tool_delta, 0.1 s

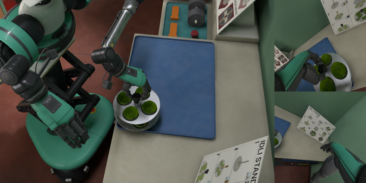R -200 754 455, 0 100 0, 85 0 -53, 96, tips 15 -12 123, 21 106 124, 4 106 125, -13 107 122, -28 104 102. L -14 936 698, 0 100 0, -100 0 2, 25, tips 15 -27 124, 23 -67 125, 6 -67 125, -10 -40 59, -21 -39 54. Base. Camera 1073, -1 79 61, 100 1 0

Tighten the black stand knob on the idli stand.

R500500500 L499500501500500506484t503474491i499514496m500513495r500500499l500499498 B500500500
